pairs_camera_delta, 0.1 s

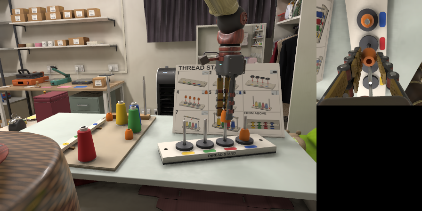R 218 20 719, 2 97 25, 14 24 -96, 30. Base. Camera 1142, -3 -97 -25

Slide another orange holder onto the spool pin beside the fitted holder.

position x=+1 y=+28 z=+7 rotation rx=+0.1 ry=+0.0 rz=-0.1 grip=-5 | base forward=+0 left=+0 turn_left=+0.0
